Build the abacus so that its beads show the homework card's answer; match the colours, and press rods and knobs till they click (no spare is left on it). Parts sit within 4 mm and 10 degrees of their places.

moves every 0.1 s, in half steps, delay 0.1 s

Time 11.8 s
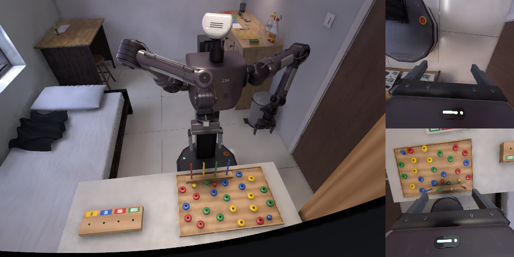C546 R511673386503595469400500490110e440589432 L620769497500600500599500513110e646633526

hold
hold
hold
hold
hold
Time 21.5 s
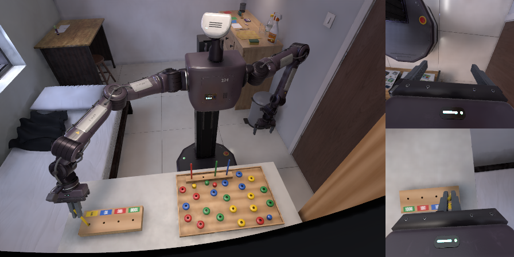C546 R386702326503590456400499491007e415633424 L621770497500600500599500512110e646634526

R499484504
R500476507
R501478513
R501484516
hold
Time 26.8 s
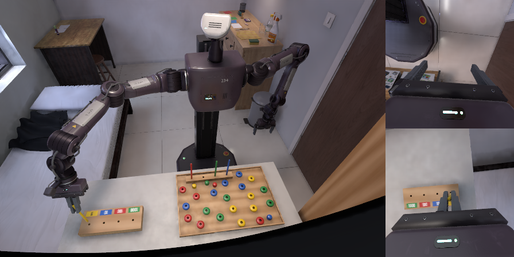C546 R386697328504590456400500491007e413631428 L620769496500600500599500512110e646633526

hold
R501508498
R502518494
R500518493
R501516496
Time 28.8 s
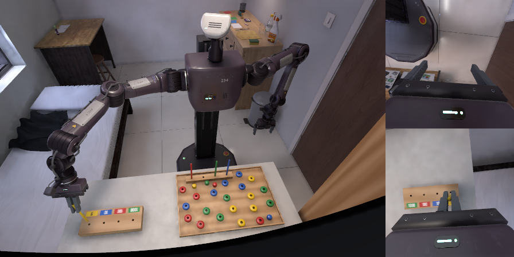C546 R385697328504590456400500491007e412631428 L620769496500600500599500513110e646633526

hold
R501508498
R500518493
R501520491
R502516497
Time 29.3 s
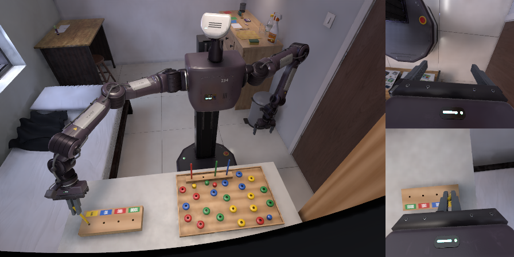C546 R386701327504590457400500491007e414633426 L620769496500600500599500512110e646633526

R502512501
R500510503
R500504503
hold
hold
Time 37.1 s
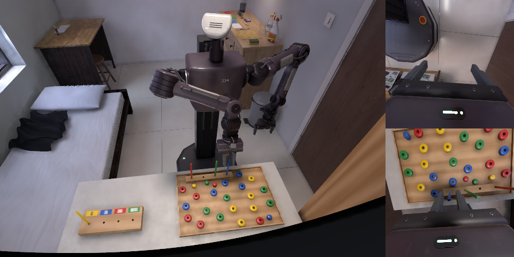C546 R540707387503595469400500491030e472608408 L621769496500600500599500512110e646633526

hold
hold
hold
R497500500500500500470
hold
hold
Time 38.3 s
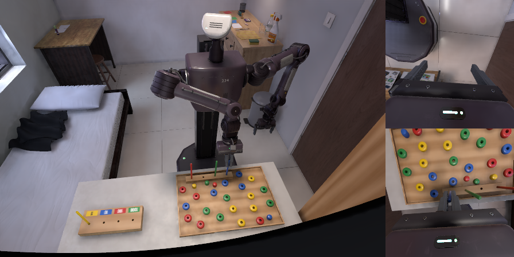C546 R540708387503595469400500491007e472606409 L621769496500600500599500513110e646633526

R496456502
R496450502
R498442499
R500440490
R501458471
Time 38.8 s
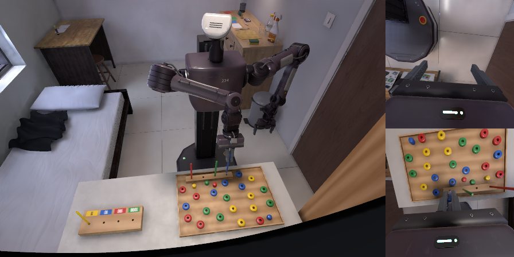C546 R540696387503595469400500491007e469602412 L621769497500600500599500513110e646633526

R497480453
R476498441e490502497
R452502436e468504499
R424500445e443506503
R405500461e427506509
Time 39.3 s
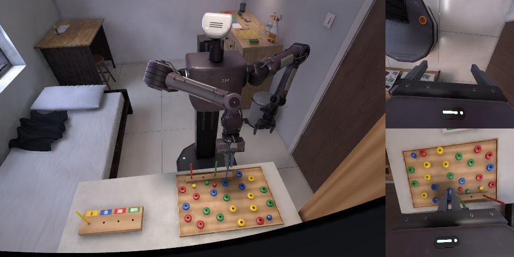C546 R535691373502595469400500491007e465601412 L621770496500600500599500513110e646633526

R397498468e421506514
R396498469e422508520
R395500471e428510524
R395500471
R395498471
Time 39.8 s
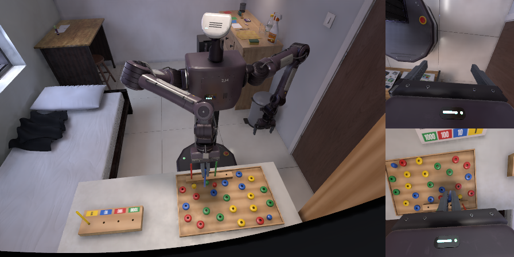C546 R508691363503595469400500491007e443603417 L621769496500600500599500513110e646633526

R395498471e435528525
R396500469e436536523
R396500469
R395498471
R398498471e455534524
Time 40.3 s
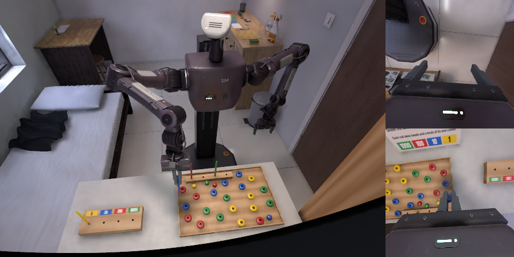C546 R477691353503595469400500491007e422612427 L620769496500600500599500513110e646633526

R398498471
R395500471
R395500471
R398498471e483522510
R398498471e488522503
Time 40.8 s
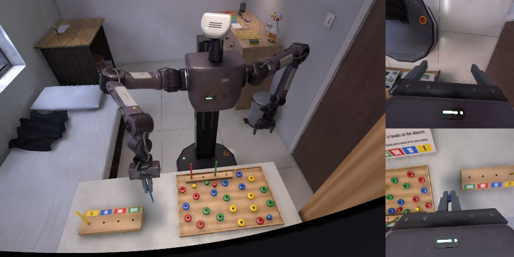C546 R448691344503595469400500491007e413619432 L620769496500600500599500513110e646633526

R398500471499500502500
R396498469
R398498471e505514486
R398498471
R399500472
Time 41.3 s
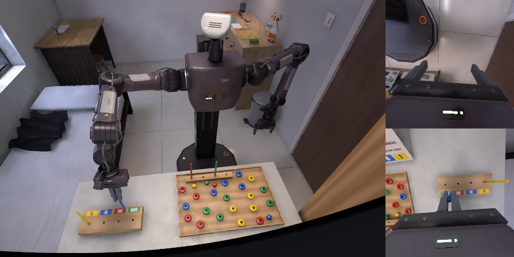C546 R423691336503595469400500490007e413622431 L620769496500600500599500513110e646633526

R411502473
R426510479e525518462
R457516488
R484520498
R496514502
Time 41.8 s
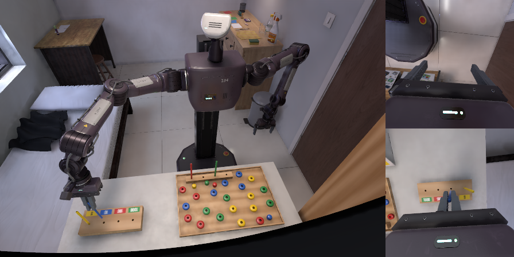C546 R401694329503595469400500490007e418626423 L620769496500600500599500513110e646633526

R500510503
R500508503
R500508503
hold
hold
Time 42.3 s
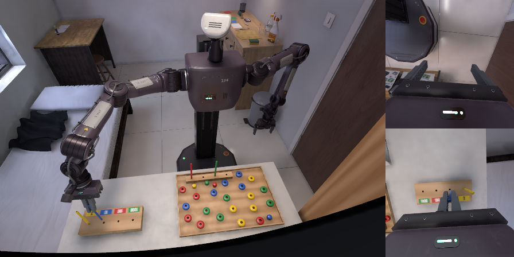C546 R400698329502595469400499490007e418628423 L620769496500600500599500513110e646633526

hold
hold
hold
R505498504
hold
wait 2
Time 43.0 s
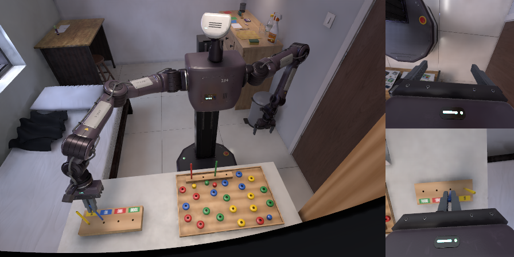C546 R401698329503595469400500491007e417628423 L620769496500600500599500512110e646633526

R502508497
R505518494
R504520495
R503516500e502514494
R500512503e500512497
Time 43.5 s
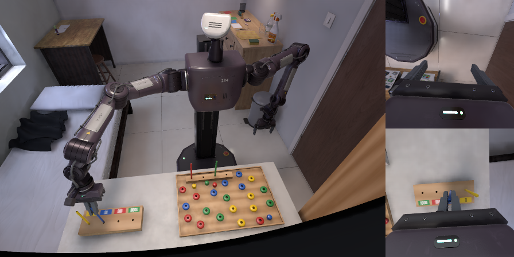C546 R402702328502595469400500491007e418629422 L620769496500600500599500512110e646633526

R499510504e501510496
hold
hold
hold
R499500502
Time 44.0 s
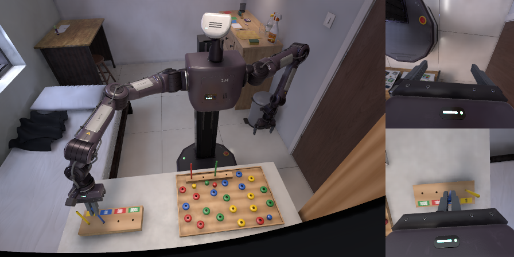C546 R402702328502595469400499491007e418631422 L621769497500600500599500513110e646633526

R498490503
R499480504
R500476507
R501480513
R501486513
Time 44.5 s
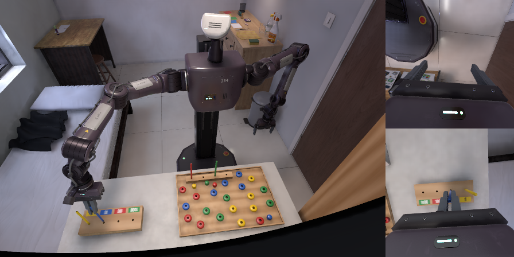C546 R401698329502595469400500491007e417629423 L620769496500600500599500512110e646633526

R500492510
hold
hold
hold
hold
R501506496
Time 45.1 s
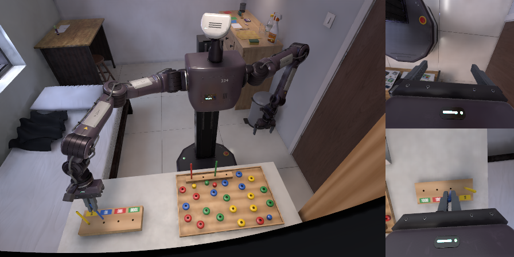C546 R401698330503595469400500491007e416629424 L620769496500600500599500513110e646633526

R499516487
R500520490
R502518494
R500514500
R500510503
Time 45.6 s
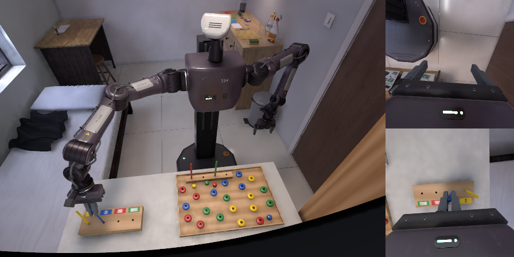C546 R401703328503595469400500491007e418631421 L620769496500600500599500512110e646633526

R500506503
hold
hold
hold
R502510501
R502520501
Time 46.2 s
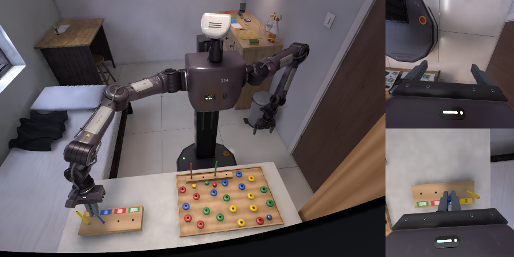C546 R401704328502595469400500491007e418632421 L620769496500600500599500512110e646633526

R500520500
R500516500
hold
hold
hold
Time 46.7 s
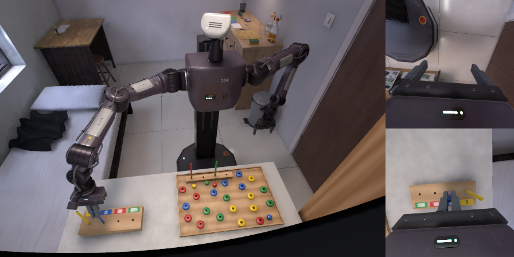C546 R401707328502595469400499491007e418633421 L620769497500600500599500513110e646633526

R499504502
R500500503
R500496503
R500494503
R502492504
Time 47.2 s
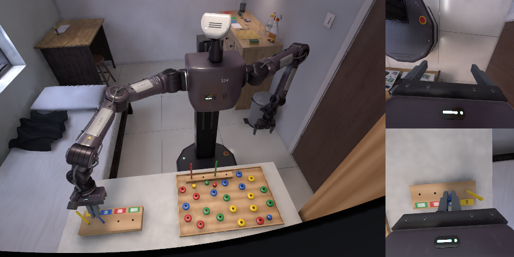C546 R401707328503595469400500491007e418633421 L620769496500600500599500512110e646633526

hold
hold
hold
R502494501500500500523
hold
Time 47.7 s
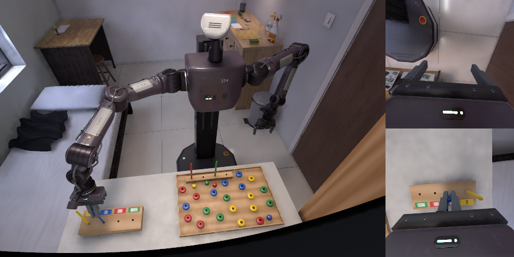C546 R401707328502595469400500491007e418633422 L620769496500600500599500513110e646633526

R502494504
hold
hold
hold
hold
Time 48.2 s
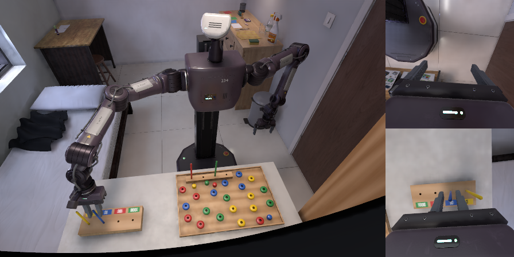C546 R401706328503595469400500491030e417632422 L620769497500600500599500513110e646633526

hold
R500484503
R500454503
R508428506
R518414513
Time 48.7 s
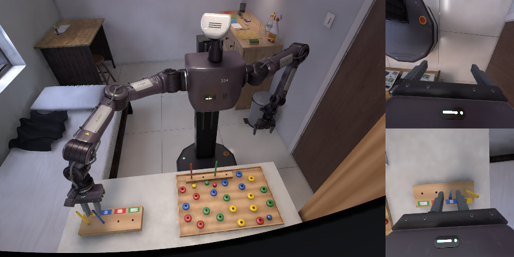C546 R402698328503595469400500491030e418629422 L620769496500600500599500512110e646633526

R535418523503500500500
R556434535504500501500
R573454543504500501500
R582470550e476484537
R587484550503500500500e482484532
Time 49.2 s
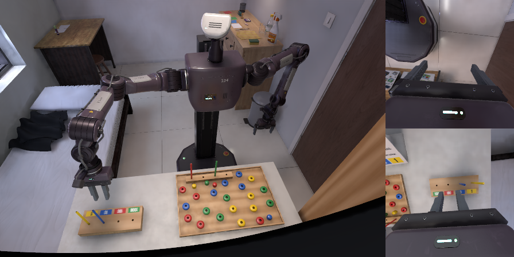C546 R418682337502596471400499491030e413622430 L620769496500600500599500513110e646633526

R589494552506500499500e489490522
R589498552506500499500e494490515
R590500553506500499500e498484513
R589500554506500499500e501484508
R587498553e506478505
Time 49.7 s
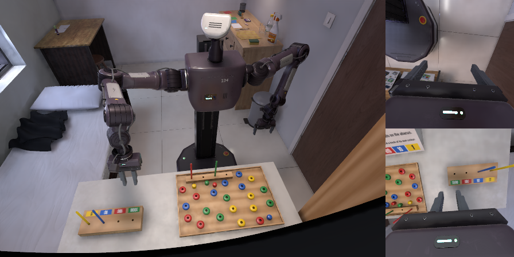C546 R442681351502597475400499491030e411619436 L620769496500600500599500513110e646633526

R589498552506500499500e511478498
R589498552e516474495
R589500552506500499500e520470492
R587498550e524472488
R589498552503500500500e529466487
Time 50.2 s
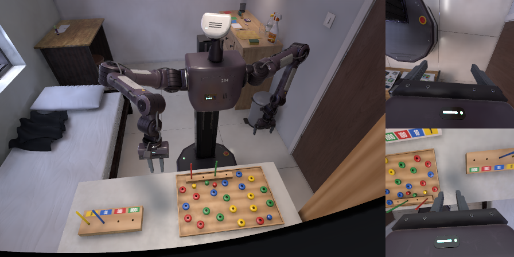C546 R464681364501598478400499491030e414613435 L620769496500600500599500512110e646633526

R587500553506500499500e537460487
R586506552e538468481
R584514551503500500500e539480474
R576528545503500500500e538488468
R563544538504498498500e536498467
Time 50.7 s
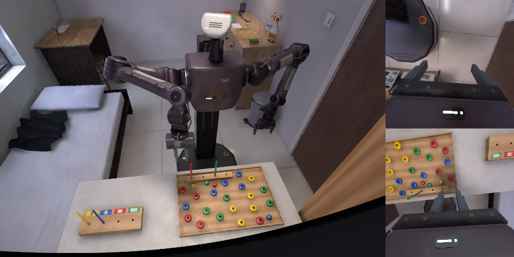C546 R490684379501598481400499492030e426604429 L621769497500600500599500512110e646633526

R543550526
R519548514501500498500
R505534506
hold
hold
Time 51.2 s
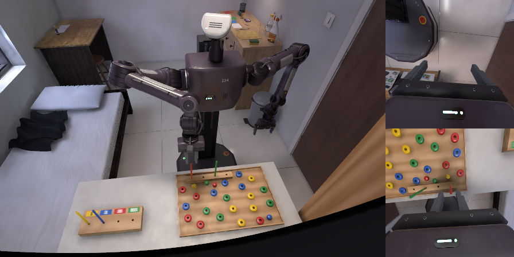C546 R496695383501598483400500491030e430606423 L621769496500600500599500512110e646633526

hold
hold
hold
R496500499
hold
R496500502
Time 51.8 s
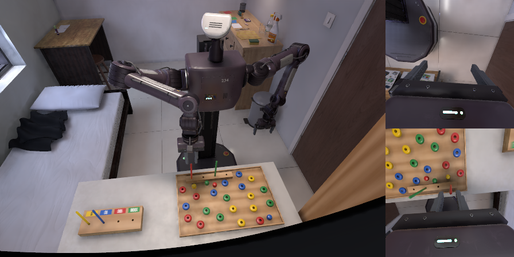C546 R496695382502598483400500491030e430606424 L621769497500600500599500513110e646633526

hold
hold
R496522502
R496544502
R496552502
R496548502500500500500
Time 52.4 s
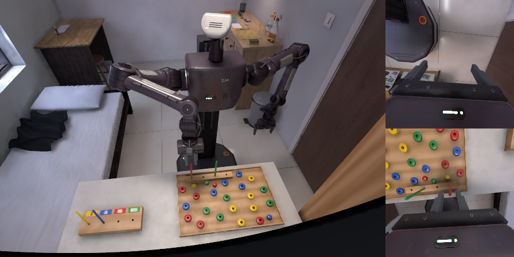C546 R495701383501598483400500491030e430610421 L621769497500600500599500512110e646633526

R498538503
R499526502e506504492
R499512502
hold
hold
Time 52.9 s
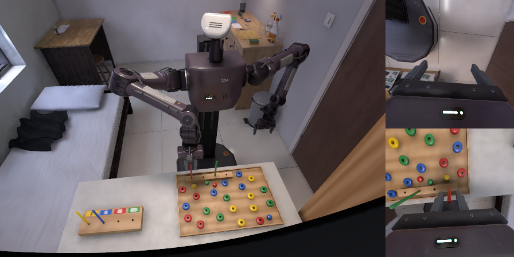C546 R495709383501599483400500491030e431611419 L621769497500600500599500513110e646633526

R499500502500500500470
hold
hold
hold
hold
hold
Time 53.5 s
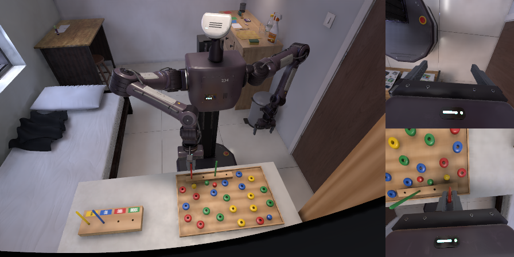C546 R495709383501599483400500491007e431611419 L621769496500600500599500512110e646633526

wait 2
R499496502
R499484502
R497470500
R496460502
R498454503
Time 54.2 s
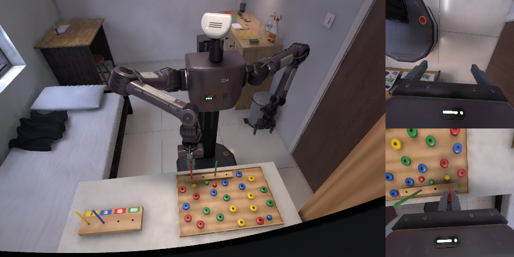C546 R495706383501599483400500491007e430610420 L621769496500600500599500512110e646633526

R496446499
R489442495
R472454484
R451470472e477496525
R432486458
